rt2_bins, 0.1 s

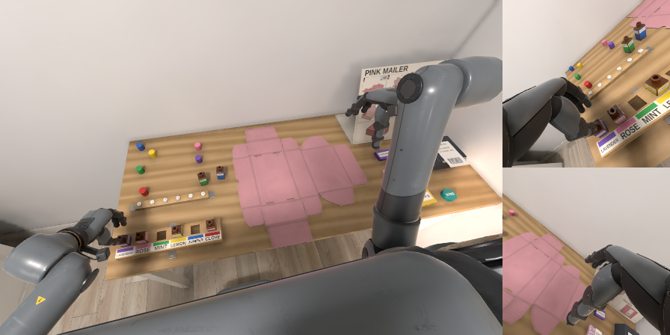R 435 -381 321, 0 0 -100, 100 0 0, 96, tips 17 -13 122, 29 106 123, 6 107 125, -18 107 121. L 379 324 106, 1 1 -100, -100 9 -1, 32, tips 16 -22 124, 26 -71 125, 6 -70 125, -13 -42 57. Base. Camera 118 -14 712, 54 -12 -83, -21 -98 0

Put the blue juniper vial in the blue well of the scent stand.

0 128 128 128 128 128 128 0 128 128 128 128 128 128 128 128 128 128 128 128 138 112 136 128 128 127 152 128 128 128 128 128 128 128 128 128 128 128 128 128 128 128
